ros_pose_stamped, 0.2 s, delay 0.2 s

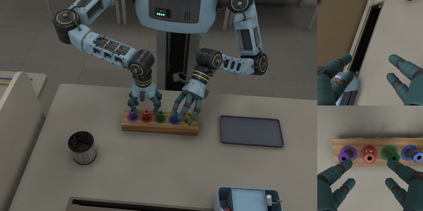R 426 -46 126, -2 3 -100, -11 99 3, 56, tips 19 -37 131, 19 36 131, -19 35 131, -19 -35 131. L 503 98 192, 77 -28 -57, -64 -39 -66, 60, tips 18 38 131, 19 -38 131, -19 -38 131, -19 38 131. Base. Camera 1200 158 1052, -64 -13 -75, -20 98 0
right_pose: {position: {x: 0.4265, y: -0.0463, z: 0.1258}, orientation: {x: 0.055, y: -0.998, z: -0.013, w: 0.011}}
right_gripper: {position: 0.0560}
right_thumb: {thumb_x: 0.0190, thumb_y: -0.0366, thumb_z: 0.1311}
right_index: {index_x: 0.0186, index_y: 0.0356, index_z: 0.1315}
right_middle: {middle_x: -0.0186, middle_y: 0.0350, middle_z: 0.1312}
right_ring: {ring_x: -0.0186, ring_y: -0.0350, ring_z: 0.1311}
left_pose: {position: {x: 0.5030, y: 0.0980, z: 0.1916}, orientation: {x: -0.707, y: 0.536, z: -0.441, w: 0.136}}
left_gripper: {position: 0.0596}
left_thumb: {thumb_x: 0.0184, thumb_y: 0.0380, thumb_z: 0.1307}
left_index: {index_x: 0.0186, index_y: -0.0377, index_z: 0.1312}
left_middle: {middle_x: -0.0186, middle_y: -0.0378, middle_z: 0.1311}
left_ring: {ring_x: -0.0186, ring_y: 0.0380, ring_z: 0.1312}
base: {forward: 0.0000, left: 0.0000, turn_left: 0.000}

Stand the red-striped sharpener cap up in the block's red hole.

right_pose: {position: {x: 0.4019, y: -0.0438, z: 0.1735}, orientation: {x: 0.055, y: -0.998, z: -0.012, w: 0.012}}
right_gripper: {position: 0.0604}
right_thumb: {thumb_x: 0.0190, thumb_y: -0.0383, thumb_z: 0.1311}
right_index: {index_x: 0.0186, index_y: 0.0384, index_z: 0.1314}
right_middle: {middle_x: -0.0186, middle_y: 0.0378, middle_z: 0.1312}
right_ring: {ring_x: -0.0186, ring_y: -0.0377, ring_z: 0.1311}
left_pose: {position: {x: 0.5028, y: 0.0980, z: 0.1917}, orientation: {x: -0.707, y: 0.536, z: -0.440, w: 0.136}}
left_thumb: {thumb_x: 0.0184, thumb_y: 0.0382, thumb_z: 0.1307}
left_index: {index_x: 0.0186, index_y: -0.0383, index_z: 0.1312}
left_middle: {middle_x: -0.0186, middle_y: -0.0382, middle_z: 0.1312}
left_ring: {ring_x: -0.0186, ring_y: 0.0383, ring_z: 0.1312}
base: {forward: -0.0002, left: 0.0001, turn_left: 0.000}
